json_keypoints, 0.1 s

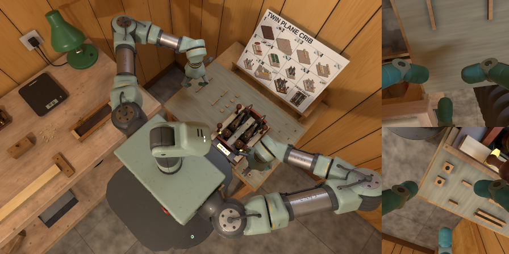R 309 -171 129, 0 1 -100, 100 -1 0, 73, tips 0 -43 147, 39 22 147, -39 23 147. L 427 286 151, 0 0 -100, 34 -94 0, 40, tips 0 28 133, 24 -14 132, -24 -14 133. Base. Camera -53 -159 1153, 28 27 -92, 70 -72 0
{"right": {"points": [309.3, -171.4, 248.9, 262.9, -170.1, 128.9, 355.6, -171.3, 128.9], "thumb": [0.0, -43.1, 146.8], "index": [38.7, 22.2, 146.7], "middle": [-39.4, 22.6, 146.6]}, "left": {"points": [427.8, 285.8, 270.5, 437.8, 257.6, 150.5, 417.1, 313.9, 150.6], "thumb": [0.0, 27.7, 132.9], "index": [24.4, -13.9, 132.4], "middle": [-24.4, -14.3, 132.6]}, "base": [0.0, 0.0, 0.000]}

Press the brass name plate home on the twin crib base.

{"right": {"points": [322.4, -212.1, 248.8, 277.1, -211.7, 128.8, 367.7, -212.9, 128.9], "thumb": [0.0, -43.2, 146.8], "index": [37.7, 21.4, 146.7], "middle": [-36.9, 21.1, 146.6]}, "left": {"points": [427.0, 285.7, 270.8, 437.0, 257.5, 150.8, 416.4, 313.7, 150.9], "thumb": [0.0, 27.6, 132.9], "index": [23.9, -13.5, 132.3], "middle": [-23.8, -13.8, 132.5]}}
